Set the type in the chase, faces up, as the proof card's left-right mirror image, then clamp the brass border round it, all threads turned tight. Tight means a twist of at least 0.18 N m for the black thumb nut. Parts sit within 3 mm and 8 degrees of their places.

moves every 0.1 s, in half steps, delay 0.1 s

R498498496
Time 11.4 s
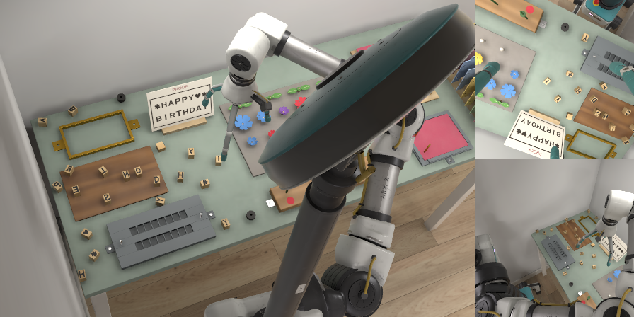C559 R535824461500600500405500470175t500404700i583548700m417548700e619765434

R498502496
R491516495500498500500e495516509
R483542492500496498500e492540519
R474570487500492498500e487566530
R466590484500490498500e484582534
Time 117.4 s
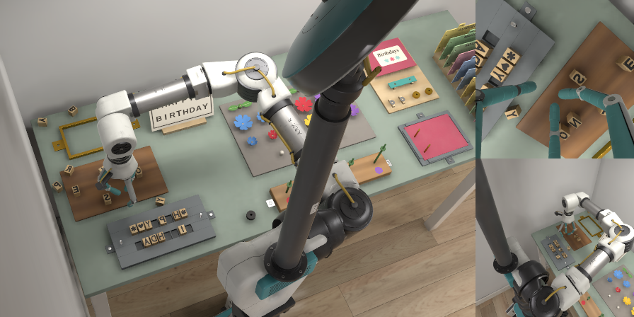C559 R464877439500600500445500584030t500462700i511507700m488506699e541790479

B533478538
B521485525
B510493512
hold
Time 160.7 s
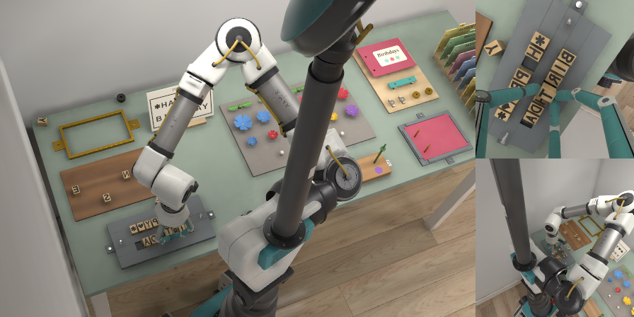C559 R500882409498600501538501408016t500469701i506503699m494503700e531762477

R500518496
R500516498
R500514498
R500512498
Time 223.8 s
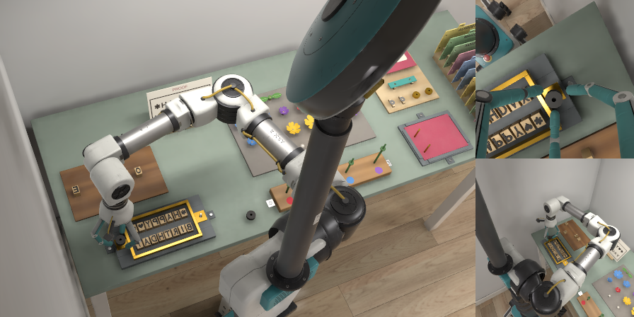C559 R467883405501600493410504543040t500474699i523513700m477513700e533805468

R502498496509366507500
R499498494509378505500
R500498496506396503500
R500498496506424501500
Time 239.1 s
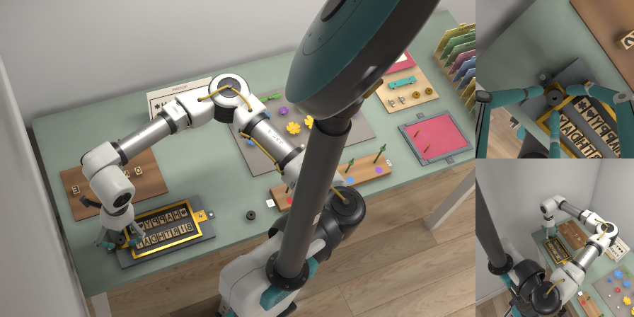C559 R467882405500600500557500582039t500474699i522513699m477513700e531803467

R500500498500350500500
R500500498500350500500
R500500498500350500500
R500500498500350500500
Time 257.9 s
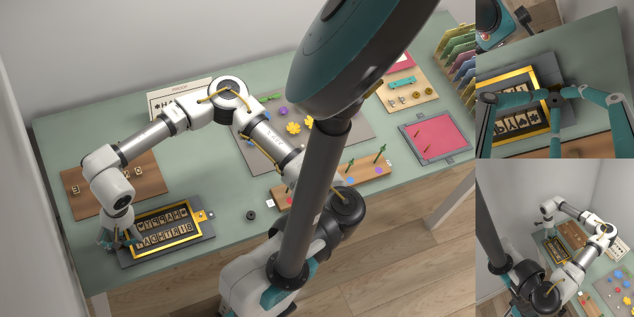C559 R467884405500600500420500560020t500484698i514507699m486509699e530804466

R500498498500648500500
R500498498500648500500
R502498498500648502500
R502498498500648502500m519485491
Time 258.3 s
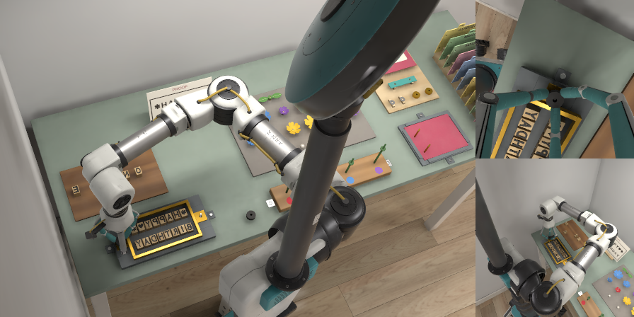C559 R467884405500600500490500600020t500484698i514507699m486509699e531805467

R502498498502648500500
R502498498500650500500t500516495i476492491m520484491
R502498496500646500500t500518494i473491489m523482489e500494500
R502498496500628500500t500521493i470489487m526481487
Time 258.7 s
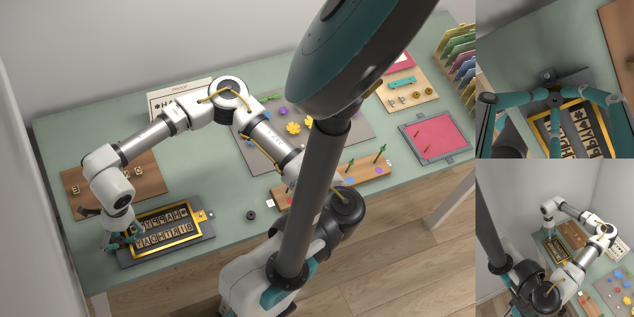C559 R467884405500600500567500574020t500484698i514507699m486509699e531804467

R502496496500608500500t500522492i469488486m527480486
R502496496500592500500
R502496496500586500500i469489486
R502496496500582500500
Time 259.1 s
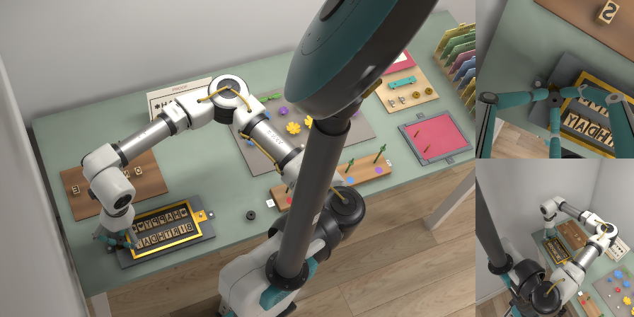C559 R467884405500600500596500526019t500484698i514506699m487509698e531804467

R500496496500582500500
R500496496500582500500
R500496496500582500500i467491486m526478486
R500496496500582500500
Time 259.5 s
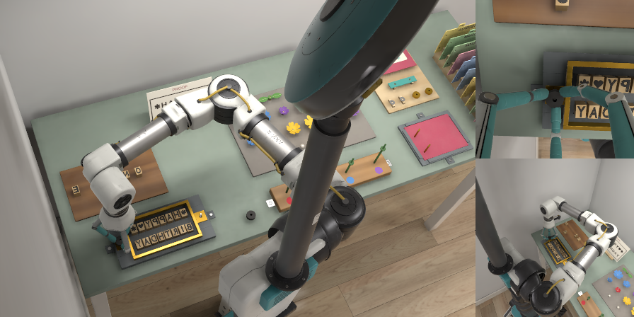C559 R467884405500600500598500481019t500484698i515505699m488510698e531804467

R500496496500578500500i466494486m524476486
R500496496502558500500
hold
Ri465496486m523474486
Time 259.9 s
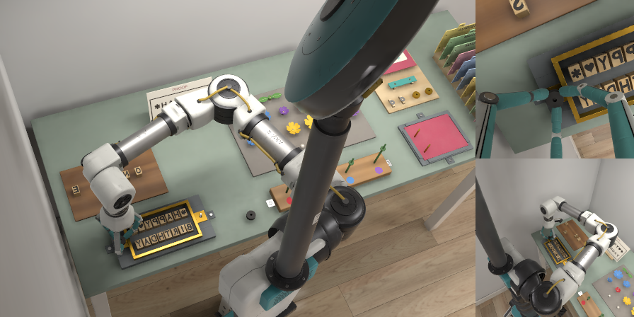C559 R467884405500600500586500449019t500484698i516504698m488511698e531804466

hold
Ri464497486m522473486
hold
R502496496500514500500t500521493i463498486m523472486
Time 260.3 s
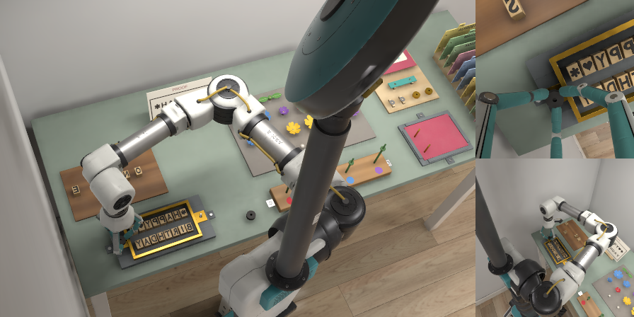C559 R467884405500600501585500447019t500484698i515505699m488510698e530803466

R502496496500536500500
R500496496500546500500
Ri463499485m523471485
hold
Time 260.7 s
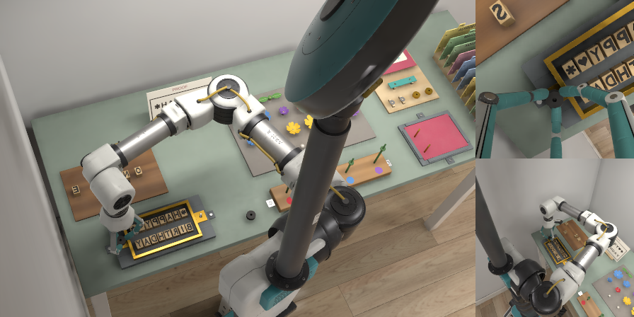C559 R467884405500600500574500433019t500484698i515505699m488510698e530803466

R500498496500508500500i463500486m522471486
hold
Ri462501485m521470485
R500496496500506500500
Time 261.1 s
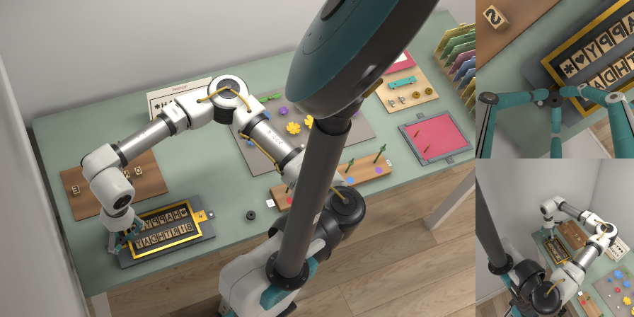C559 R467884405500600500572500431019t500484698i515505699m487510698e530804466

R500496496500524500500
R500496496500544500500
R500496496500542500500
Rt501520493i463501486m521469485
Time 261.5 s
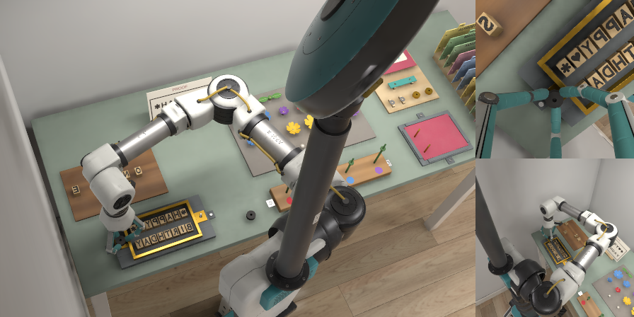C559 R467884405501600500560500420019t500484698i515506699m487510698e531804466

hold
hold
hold
Rt501515495i473495490m520481490
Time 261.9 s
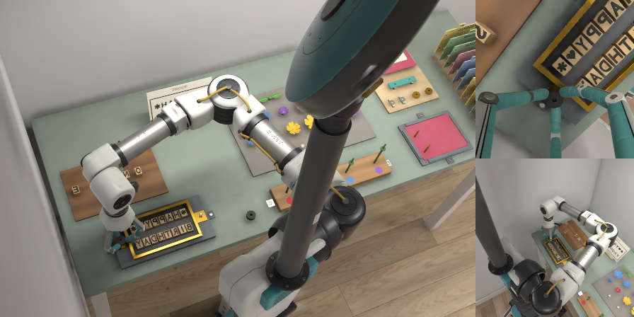C559 R467884405501600500557500418019t500484698i515506699m487509698e531804466

Rt500505498i490500497m506492497
Rt500499500i500501500m499500500
Rt500499500i501501500m498500500
Rt500499500i501502500m498500500
Rt500498500i501502500m498500500
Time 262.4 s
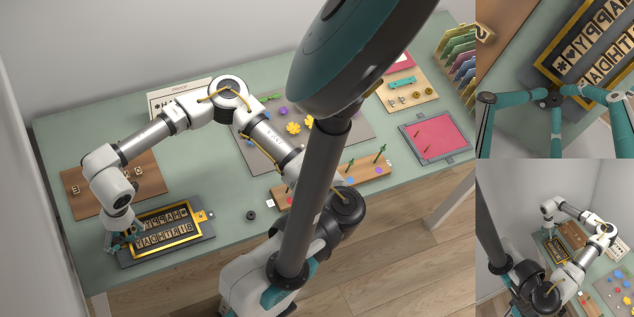C559 R467884405501600500556500417025t500481699i518506699m485511699e530803466

Rt500495500i504505500m495502500
Rt500492500i506507500m492503500
Rt500494501m493503501
Rt500497501
hold
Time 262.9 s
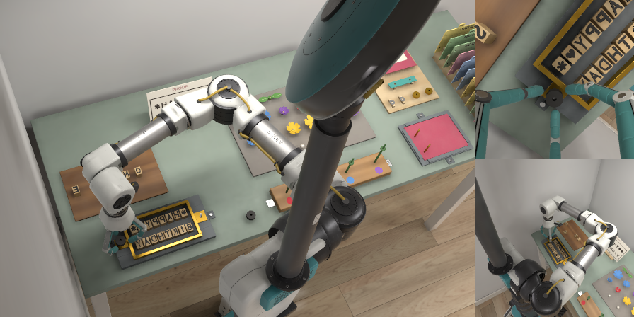C559 R467884405501600500556500417042t500473699i524513699m477514699e530803466

Rt500499500
R500496498
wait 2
Ri500501500
R502494498t500502500i498500500m501499500
R506472501500502502500t500505499i495497499m506496498
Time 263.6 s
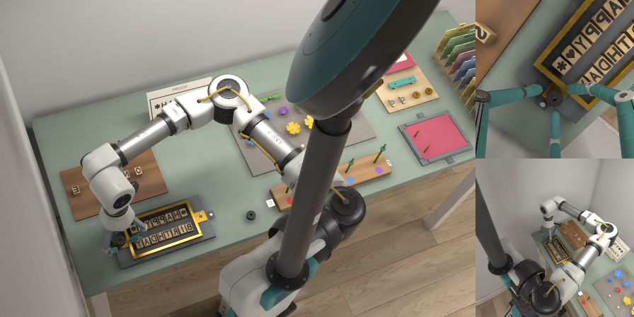C559 R467884405501600500556500417042t500472699i524514699m476514700e531803466

R515448508t500501500i499499500m501499500
R543440529500504500500
R576448552500506500500i502501501
R600468571500508500500
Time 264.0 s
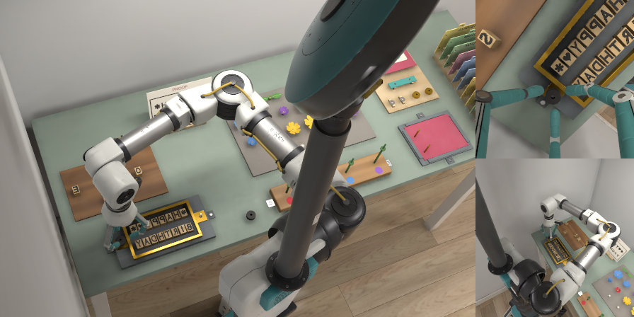C559 R471877408500600500555500416038t500474699i522512699m478513699e537799471

R613482580500508500500
R615494580500508498500
R607502575500508498500
R587512559
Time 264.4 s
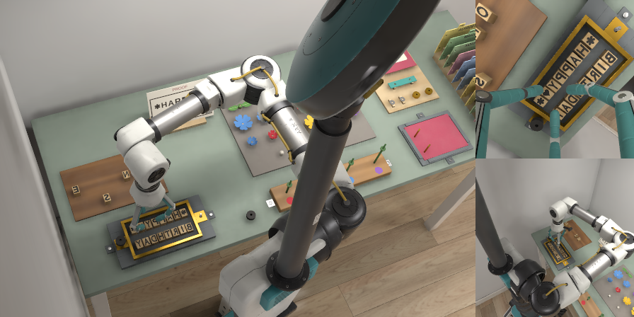C559 R489874421499600500551500414039t500474699i523513700m478513700e557798482

R563518541
R537516522502502498500
Re523500508
hold
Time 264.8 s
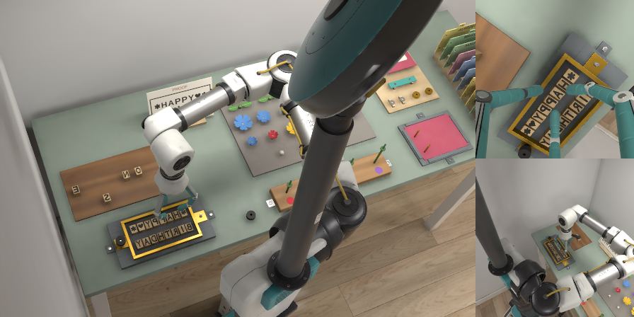C559 R500876428499600500549500413039t500474699i523513700m478513700e566800486

hold
R498498496500500500500
hold
B496501500
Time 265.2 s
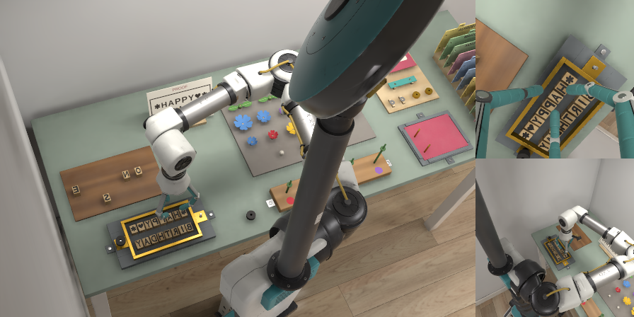C559 R500877428500600500549500413039t500474699i523513700m478513700e566799486

B484505500
R502498496 B468509501
B456512501
B452513501
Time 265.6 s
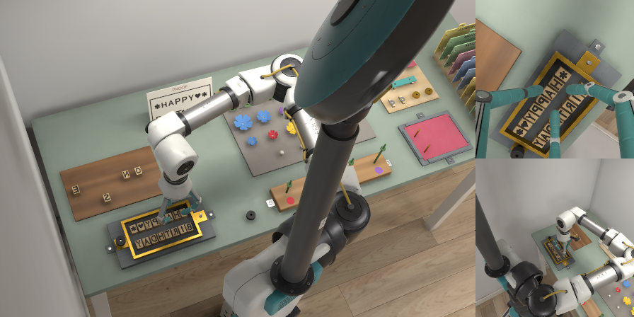C559 R503877420500600500549500413039t500474699i523513700m478513700e570799475

B455512500
B466509500
B483504500
hold
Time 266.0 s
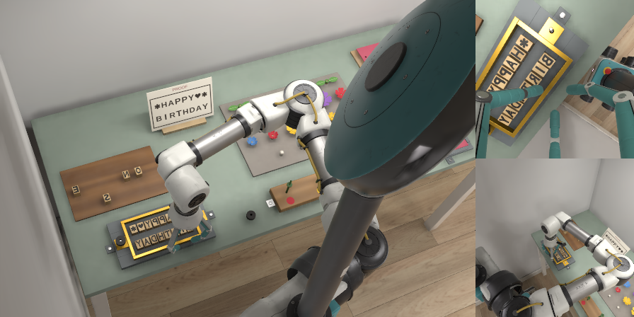C559 R509876402500600500549501413039t500474699i523513700m478513700e576799461

hold
hold
hold
hold
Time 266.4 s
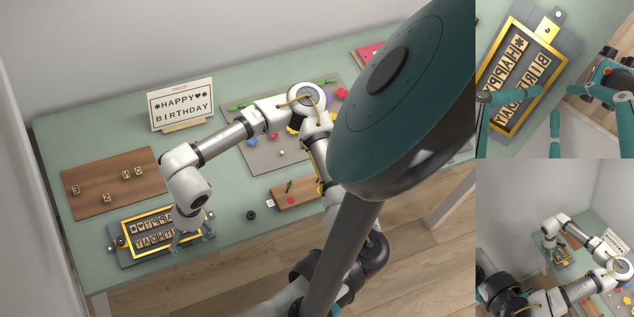C559 R510877404499600500549500413039t500474699i523513700m478513700e577799462

hold
hold
hold
hold
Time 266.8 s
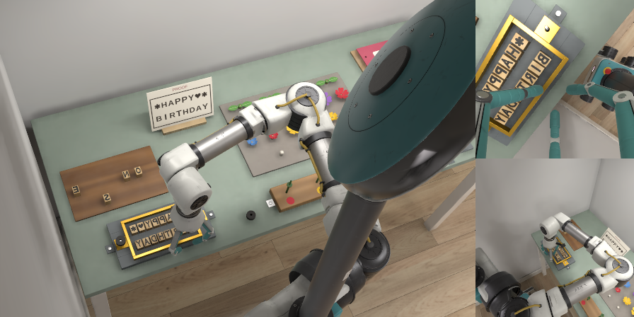C559 R510877403500600500549500413039t500474699i523513700m478513700e576799461

R521498510500476500500
R543500523500448500500
R564500535500416500500
R573500540500396500500
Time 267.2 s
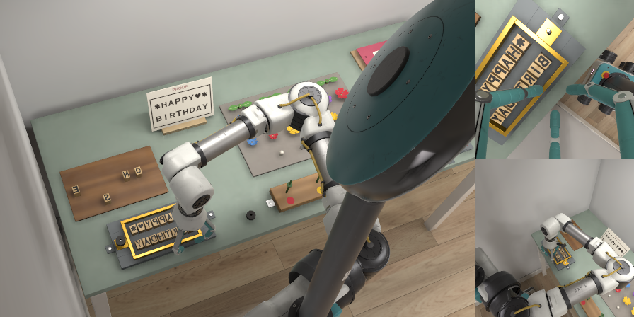C559 R513877406500600500562500422039t500474699i523513700m478513700e583800463

R571500540502384500500
R567500539502378500500e590502510
R562502535502376500500e589500508
R560500534500374498500
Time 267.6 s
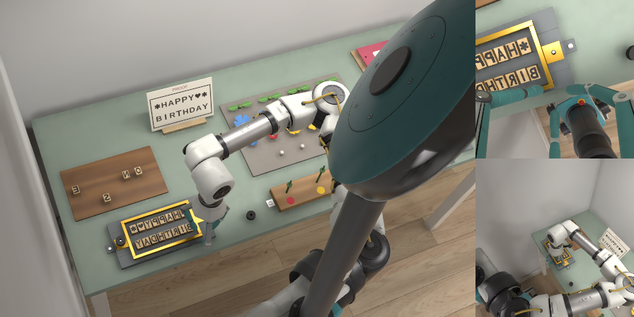C559 R525877413499600500597501475039t500474699i523513700m478513700e598800465

R558500532500374498500
R556500532500374498500
R558502532502374500500
R558502534502374500500e590502492
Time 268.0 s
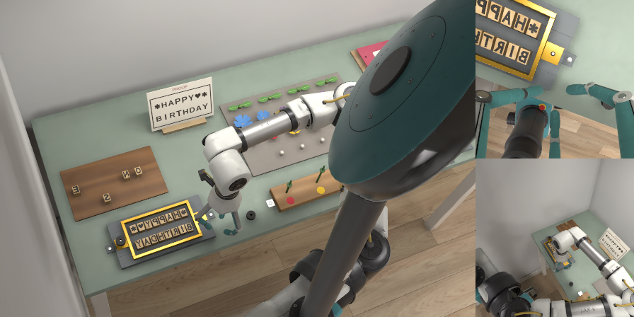C559 R535878418500600500590500544039t500474699i523513700m478513700e611802465

R562502535500376500500e597500487
R564500535500376500500
R569502539500378500500
R571504540500384500500
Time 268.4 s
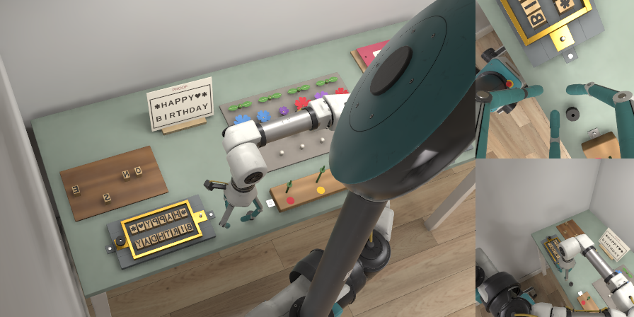C559 R545878424499600500541500591039t500474699i523513700m478513700e627802463

R562512535502408498500
R549516527502434498500
R530514513502462498500
hold
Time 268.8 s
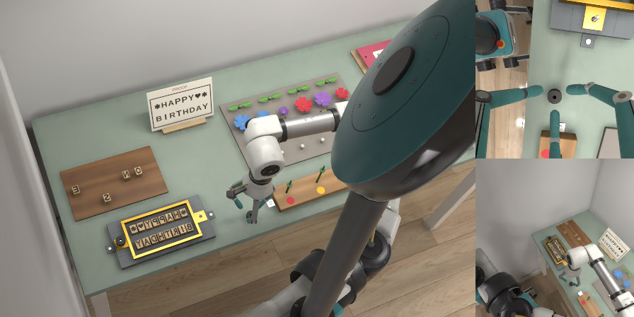C559 R555880430500600500492500600039t500474699i523513700m478513700e639804459

R504502500500494500500
hold
hold
hold
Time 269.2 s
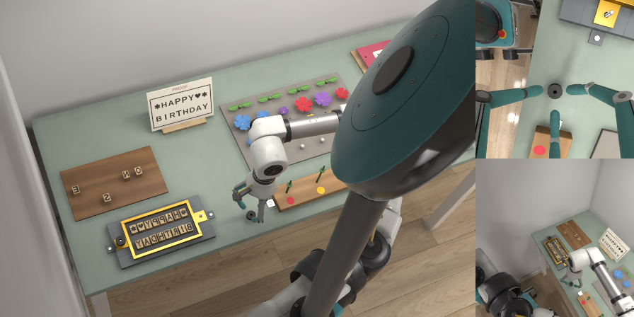C559 R556881431500600500487500599039t500474699i523513700m478513700e640804459

R498504498500506500500
R498512498500510500500
R498518498500514500500
R498522496500514500500
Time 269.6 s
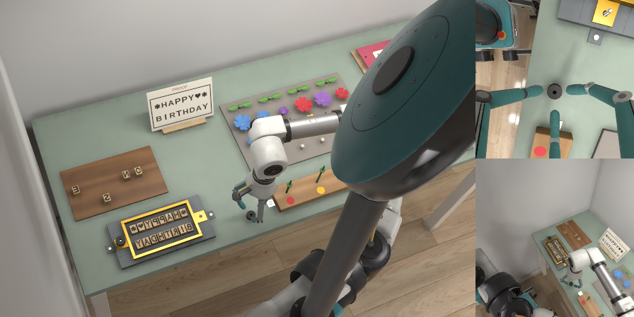C559 R556882431500600500491500600039t500474699i523513700m478513700e639805459

R500524496500514500500
R500526496500510500500
R500522498e506502497
R500516498
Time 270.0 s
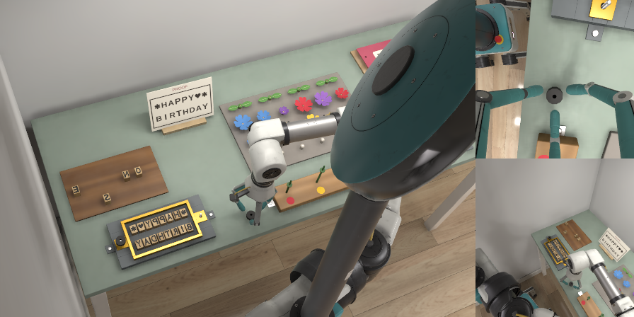C559 R556887431500600500498500600039t500474699i523513700m478513700e639806459

hold
hold
hold
hold
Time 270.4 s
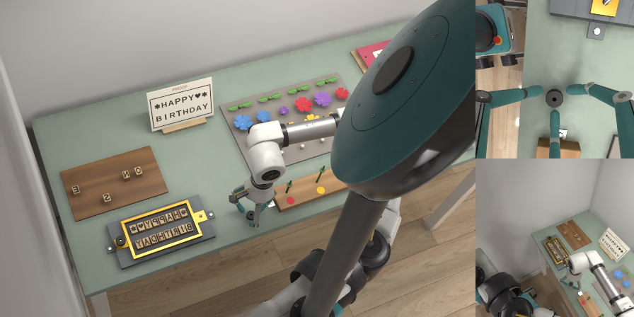C559 R556888431500600500498500600039t500474699i523513700m478513700e639806459

Rt500505500i495498500m504497500
hold
Rt500505500i496498500m504497500
Rt500505500i496497500m505498500
Rt500505500i496497500m505498500
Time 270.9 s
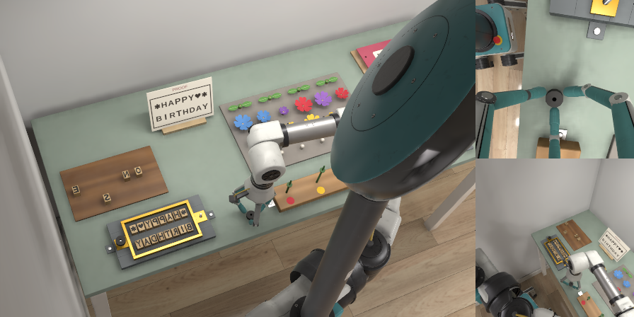C559 R556888431500600500498500600026t500481699i517510700m483509700e639806459

Rt500505500i496497500m505498500
Rt500502499i496498499m503498499
Rt500508497i488494496m511493496
Rt500514495i481489492m519488492
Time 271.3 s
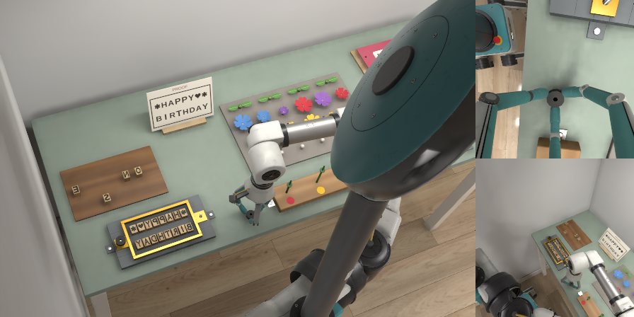C559 R556888431500600500498500600022t500483699i515509700m485509700e639806459

Rt500516494i479488491m521487491
Rm521488491
Rt500515495
Ri480487491m522490491
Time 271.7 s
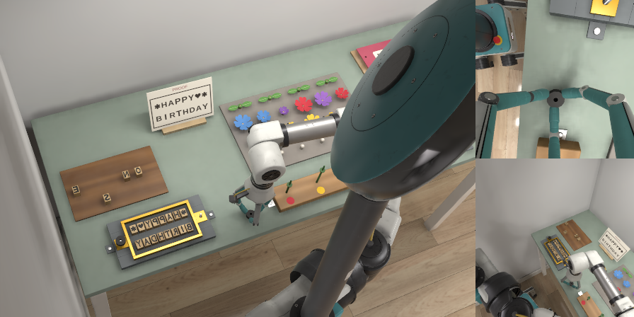C559 R556888431500600500498500600020t500485698i514509699m485507699e639806459

Rt500514496
hold
hold
R498474496500494500500
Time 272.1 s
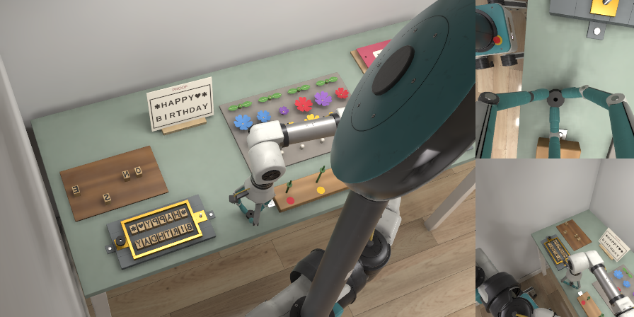C559 R556888431500600500498500600020t500484698i515509699m486508699e639806459

R492450497500484500500
R467430494502456500500
R439430491500428500500
R414446489500404500500
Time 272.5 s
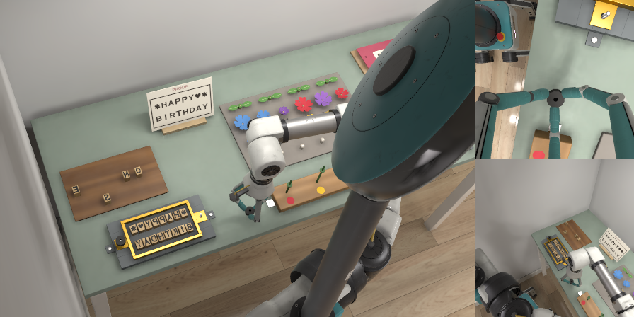C559 R552880430500600500479500598020t500484698i515509699m486508699e635803461

R398464489500390500500e396482526
R392482486500382500500
R390490486502382500500i480486491m522491491
R390500486502392500500
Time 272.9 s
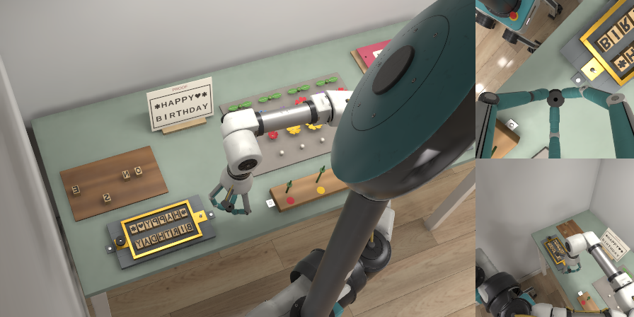C559 R535875429500600500425501566020t500484698i515509699m486508699e615800465

R396506487500406500500
R422516488500434500500
R453524493500462502500i477490491m519488492
R481522496t500511497i479495493m514488494
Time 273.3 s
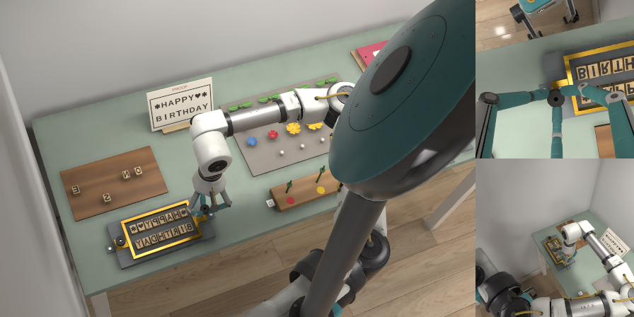C559 R521878428501600500404501529020t500484698i517506699m489511699e600802465

Rt500509497i482497494m511489495
R498504498i482496494
hold
Ri485491494m516492494
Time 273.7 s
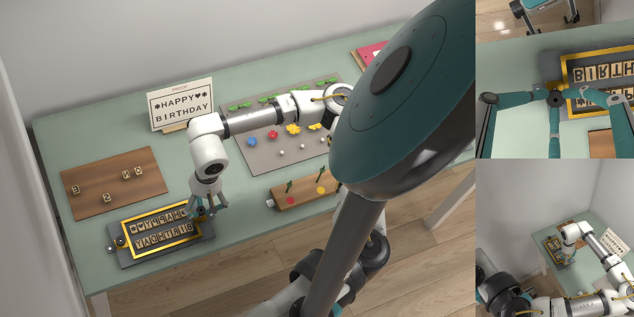C559 R520880428500600500404500527020t500484698i514510699m485507699e600803465

Ri487490494m517494494
R502498496500486500500
R504498496500464500500e506494499
R504498496500442500500
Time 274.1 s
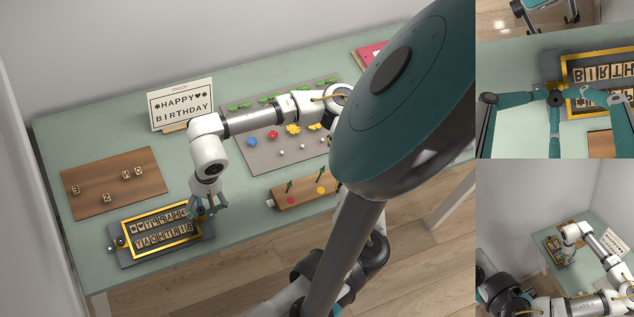C559 R520880428500600500402500520020t500484698i515509699m486508699e600803465

R502498498500430500500
R502500498500438500500
R500504498500460500500
R500508496
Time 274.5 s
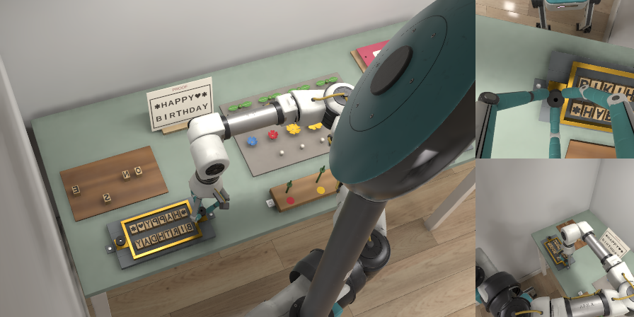C559 R521880428500600500401500486020t500484698i515509699m486509699e601803465

R500510496
R500510496
hold
Rt500508498m516494495
